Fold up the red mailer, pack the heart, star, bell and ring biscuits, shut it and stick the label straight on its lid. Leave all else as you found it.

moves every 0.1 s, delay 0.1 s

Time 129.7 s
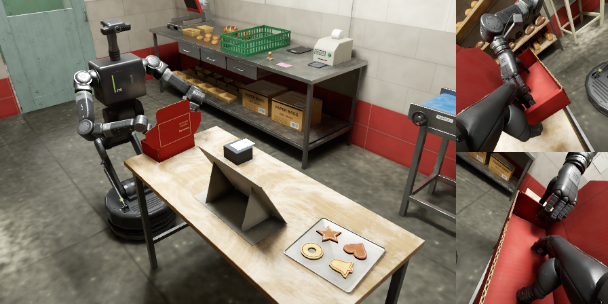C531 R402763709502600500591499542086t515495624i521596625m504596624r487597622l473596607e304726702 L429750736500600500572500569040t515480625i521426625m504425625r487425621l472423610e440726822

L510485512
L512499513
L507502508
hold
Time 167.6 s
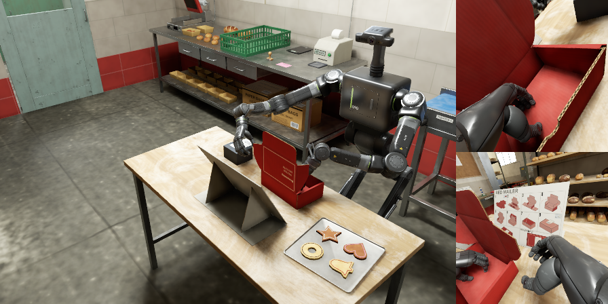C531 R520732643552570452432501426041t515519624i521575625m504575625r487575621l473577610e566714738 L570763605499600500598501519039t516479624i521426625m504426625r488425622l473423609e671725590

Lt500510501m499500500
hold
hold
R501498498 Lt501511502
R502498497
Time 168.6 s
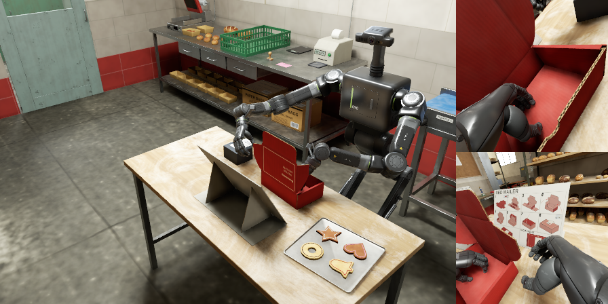C531 R521731643552571452432500427041t515519624i521575625m504575625r487575621l473577610e566714738 L570763606499600500598501519039t515479625i521425625m504426625r488425622l473423609e671725590

R512498484500503500500
R522497473500507500500
R532498486500509500500
R537499507500510500500
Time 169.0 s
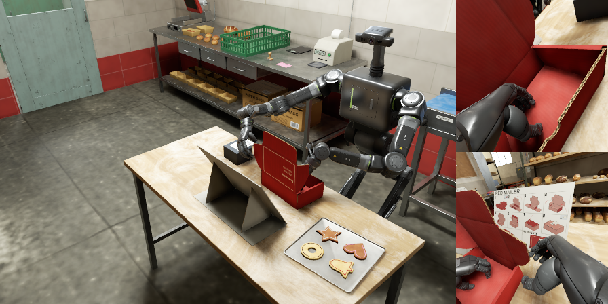C531 R526731636549571449428500431041t515519624i521575625m504575625r487575621l473577610e566715738 L570763606499600500598501519039t515480625i521425625m504426625r488425622l473423609e671725590

R540500514500513500500m500499500e509505543
R543500506500515500500i500499500
R541499493500517500500 Lt500505500
R537498483500518499500i500498500 Lt500501500
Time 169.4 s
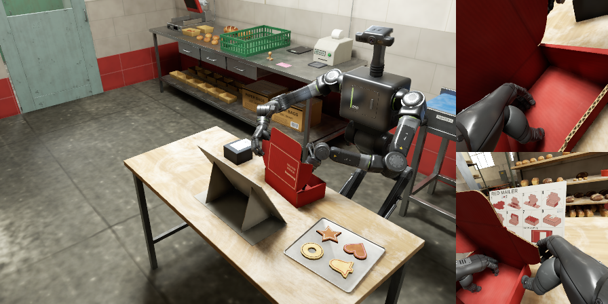C531 R543731639535571439414499449041t515519624i521576626m504575625r487575621l473577610e570719753 L571763606500600500598500519050t515491625i521426625m504426625r488425622l473423609e671725591

R530497475500518499500 Lt500497499
R525496471500518499500 Lt501493499m501499500
R519496467500518499500i501497499r501499501 Lt501489500
R514497464500519499500 Lt502487500
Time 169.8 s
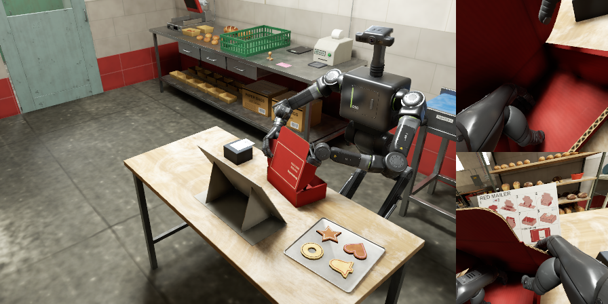C531 R551730631521571433405499470042t515519624i521574626m504577626r487578621l473578610e572724746 L571763606500600500598500519051t514494624i521428625m504427625r488425622l473423609e671725590

R509499461500519499500i500501500m500495499r501495500 Lt503485500m500498501
R505501458500518499500 Lt505484499i500497501m500499500
R498502458501518499500m501492498r501494499 L502508501500500500500t507485499i500497501
R494503461501517499500m501491498r501494499 L502507502t508487499i501497501
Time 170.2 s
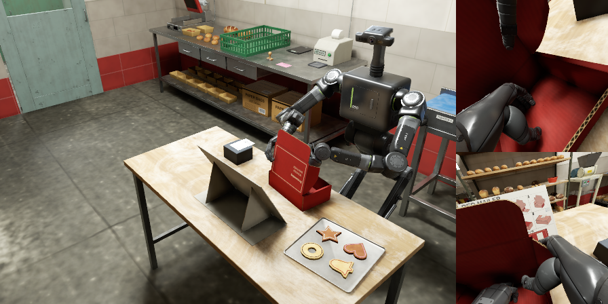C531 R550729615500570429400500500043t515519624i521575625m504578626r487577622l473578610e577729721 L571763605500600499598500519040t512481624i520426625m504425625r488425622l473423609e671725590

R496503474501511500500m501491498r501494499 Lt507491500
R500504487m500493499 Lm500501500
Lt502499500
Rr501495500 Lt502501500
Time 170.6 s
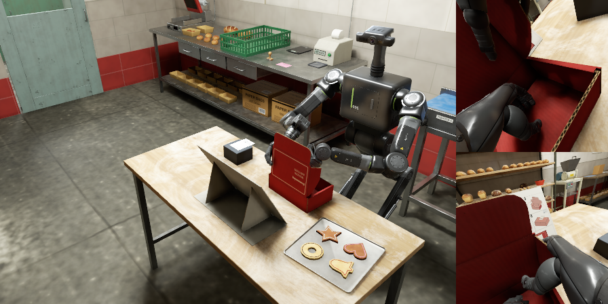C531 R548729610492570429401499510040t515519624i521575625m505573625r487575621l473578610e579729713 L571763605499600499598501520033t517474624i520425626m504425625r488425622l473423609e671725590

Lt501503500i502499500
Rm499497499 Lt501504501
Lt500505501
Rm499498499 Lt500506501i501499500
Lt500508501
Rm500498499 Lt500509502
Lt500510502
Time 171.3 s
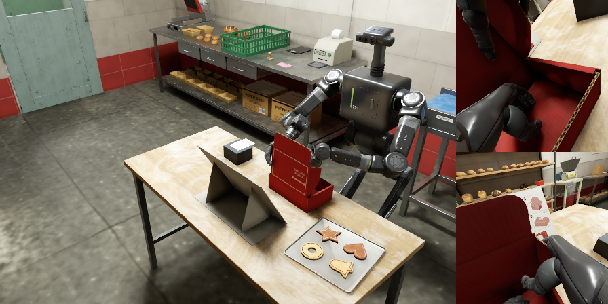C531 R548729610492570429401499510040t515519624i521575625m504573625r488575622l473578610e578729713 L571763605499600500598501519034t516475623i522425625m504426625r488425622l473423609e671725590

R504503498m500499499e498499501 Lt500511502
R508502509501493498500r500496499 Lt500512502i499500501
R512501521501486499500m500499500 Lt500513502
R512500530500482499500 Lt500512501
